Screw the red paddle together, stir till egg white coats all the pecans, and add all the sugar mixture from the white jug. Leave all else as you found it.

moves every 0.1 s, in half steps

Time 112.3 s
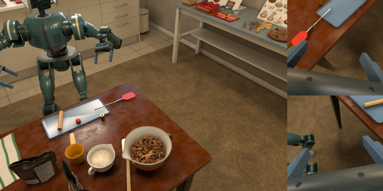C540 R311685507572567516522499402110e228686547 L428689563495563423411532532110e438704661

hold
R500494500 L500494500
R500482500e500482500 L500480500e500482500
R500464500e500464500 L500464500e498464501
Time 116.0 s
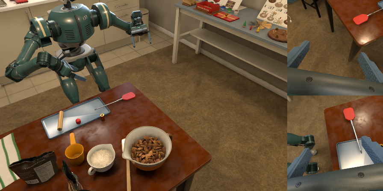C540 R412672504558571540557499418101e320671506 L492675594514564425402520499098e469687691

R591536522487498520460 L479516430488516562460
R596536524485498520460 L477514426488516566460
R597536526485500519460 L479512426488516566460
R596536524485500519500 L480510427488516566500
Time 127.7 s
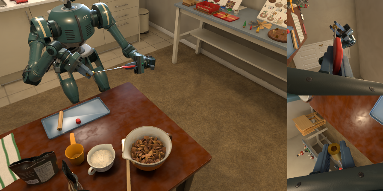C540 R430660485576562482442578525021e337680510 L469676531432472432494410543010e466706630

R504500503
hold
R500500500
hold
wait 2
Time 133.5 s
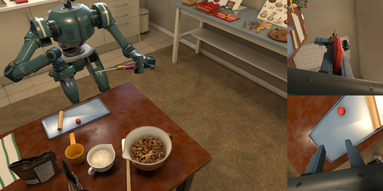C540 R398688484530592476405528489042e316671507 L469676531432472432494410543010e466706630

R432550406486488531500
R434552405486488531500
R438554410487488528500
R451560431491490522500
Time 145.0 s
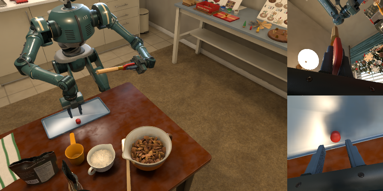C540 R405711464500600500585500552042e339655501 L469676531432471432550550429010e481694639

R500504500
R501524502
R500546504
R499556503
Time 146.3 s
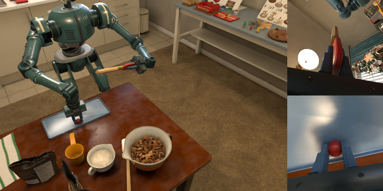C540 R405725465500600500585500552026e341661503 L469676531432471432550550429010e481694639

R500470500
R500442500
R502420504507504496500
R508410512519510493500
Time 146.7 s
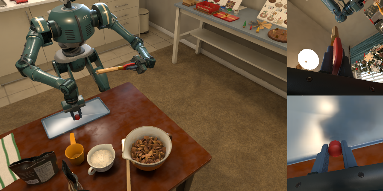C540 R405714465501600502586498552026e339657502 L469676531432471432550550429010e481694639

R517404521537520484500
R527402532553528476500
R531406536562532472500
R534406537564534471500
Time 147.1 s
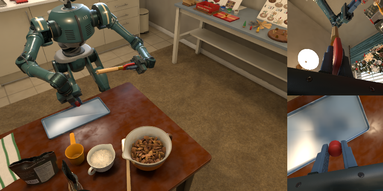C540 R410693471520592535591470529026e343652501 L469676531432471432550550429010e481694639

R533408535566536470500
R535406534567536468500
R533404531567536469500
R531406527566534470500
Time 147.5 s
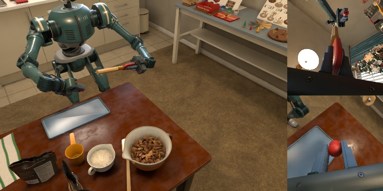C540 R417673479551558564583446483026e343654502 L469676531432471432550550429010e481694639

R527420523555528476500
R519440515540520481500
R509468509522512489500
R504490503
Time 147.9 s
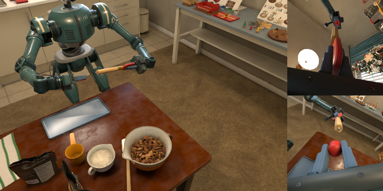C540 R421660482567529568570445454026e337659502 L469676531432471432550550429010e481694639

hold
R500500500500500500500
hold
B500501500
B499503499
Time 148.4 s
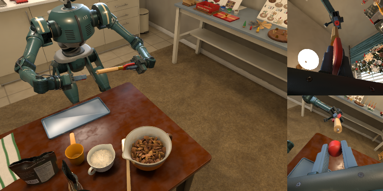C540 R421659482568529568570445454026e337659502 L469676531432471432550550429010e481694639

B499505498
B499507497
B499510497
B498512496
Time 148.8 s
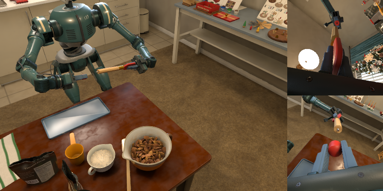C540 R422660484568529567569445453026e338659504 L471676532432471433549550429010e484694640

B498514496
R500500500 B498516495
B498518494
B497520494
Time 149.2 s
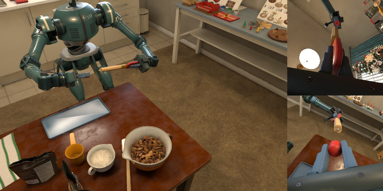C540 R425660488569529566569445452026e342659510 L474676535431471434548550428010e489694643

B497522493
B497523492
B497525492
B496527492
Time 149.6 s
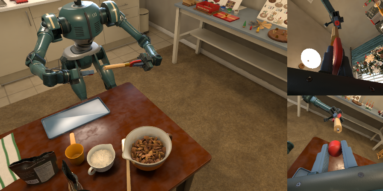C540 R429660494570529565568445451026e346659518 L479676540429471435546550427010e496694648

B496529491
B496530490
B496532490
B496533489
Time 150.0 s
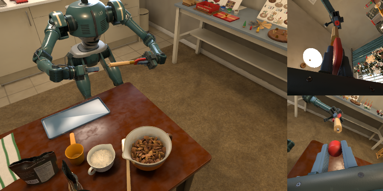C540 R435660502572529563566445449026e353659528 L486676546428471437544550426010e507694653

B495534489
B495535489
B495536489
B495538488
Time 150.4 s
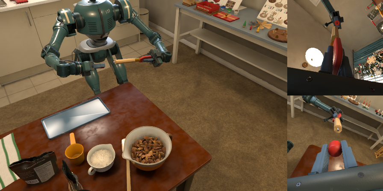C540 R442660510574529560564445447026e361659539 L495676553425471440542550424010e518694660

B495538487
B495539487
B495539488
B495540488
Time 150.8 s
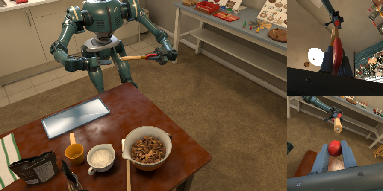C540 R450660520577529557562445444026e370659551 L504676561423471443539550423010e532694666

B495540487
B495541487
B495541487
B495541487
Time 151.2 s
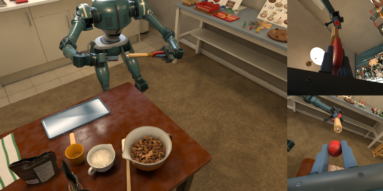C540 R459660529579529554560445442026e380659564 L515676568421471446536550421010e546694672

B495541487
B495540487
B495540487
B495539487
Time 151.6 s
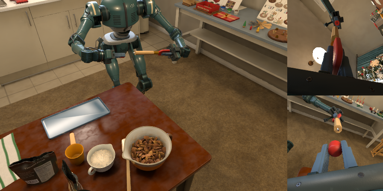C540 R468660538581529551558445439026e390659576 L525676574419471449533550420010e561694677

B495539488
B495538488
B495537488
B495536488
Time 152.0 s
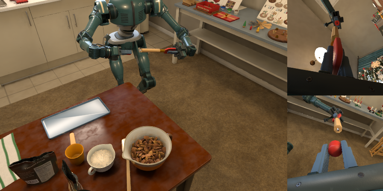C540 R477660546583529548555445437026e400659587 L535676580417471452530550419010e575694682

B495536489
B495535489
B496533489
B496531490
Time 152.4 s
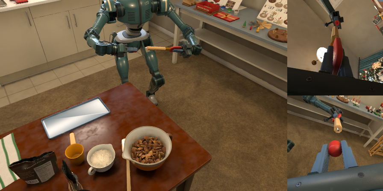C540 R485659553584529545553445436026e410659596 L545676586416471455527550418010e588694685

B496530491
B496529491
B496527491
B497526491
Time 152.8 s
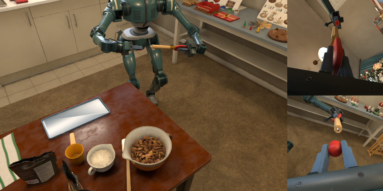C540 R492660559586529543552445434026e418659604 L553676590414471457525550417010e599694688

B497524492
B497522493
B497520494
B498518494
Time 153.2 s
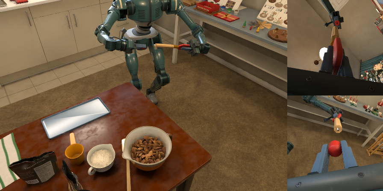C540 R497660563587529541550445433026e425659610 L559676593413471459523550417010e607694690

B498516495
B498514496
B498512496
B499510497
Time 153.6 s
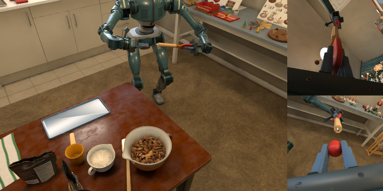C540 R501660566587529540549445432026e429659614 L563676594413471460522550416010e612694691

B499507498
B499505498
B499503499
B500502499
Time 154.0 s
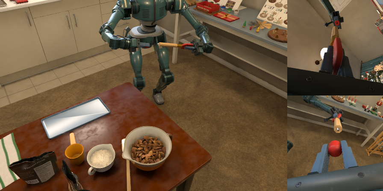C540 R503660567587529539549445432026e431659615 L565676595413471461521550416010e615694692

B504501499
B511501498
B518502497
B525504496
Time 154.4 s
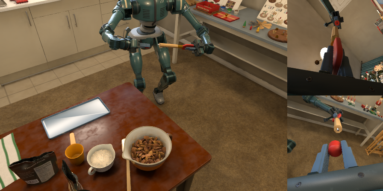C540 R503659563588529539548445432026e432659612 L565676591412471461521550416010e616694687

B532505494
B539505493
B545506492
B550507491
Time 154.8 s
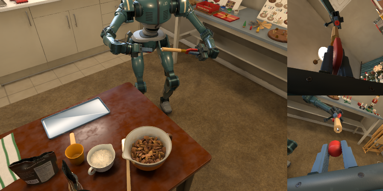C540 R507660548588529537547445431026e437659598 L570676575412471463519550416010e622694670

B555507490
B559507489
B563508489
B566509488
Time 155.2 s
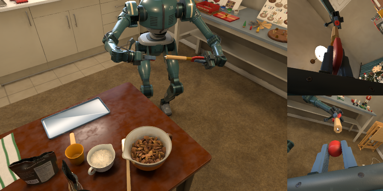C540 R512660525589529534545445429026e443659577 L575676549410471466516550415010e631694643

B569509488
B570509487
B571509487
B572509487
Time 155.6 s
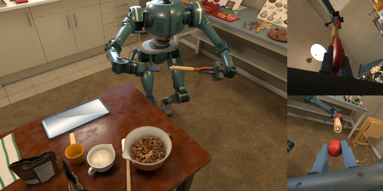C540 R516660496591529531542445428026e450659551 L581676518409471469513550414010e640694610

B571509487
B570509487
B568509488
B566508489
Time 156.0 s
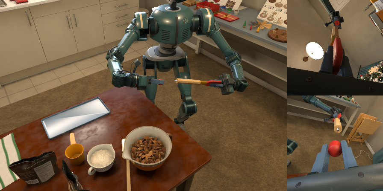C540 R520660468592529527539445426026e456659525 L585676487408471473510550414010e648694576

B562508489
B558508489
B553507490
B548506491
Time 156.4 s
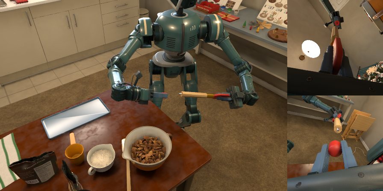C540 R522660443593529524537445425026e460659503 L588676461407471476507550414010e653694548

B543506492
B537505493
B531504495
B524503496
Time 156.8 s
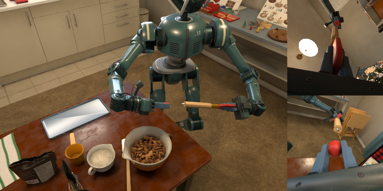C540 R523660428593529522535445424026e462659489 L590676444407471478505550414010e657694529

B517502497
B509501498
hold
hold
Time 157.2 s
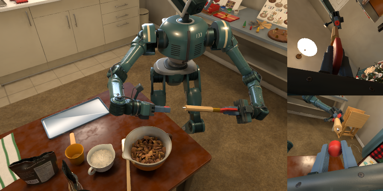C540 R523660423593529522535445424026e463659485 L590676439407471478504550414010e657694524

hold
hold
R521506506 L500500500500500500500
R540512509
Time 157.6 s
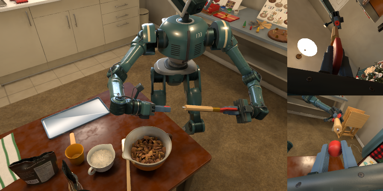C540 R525660424593529522535445424026e463660485 L590676439407471478505550414010e657694524

R548514512
R543514510
R528508507
R512504503
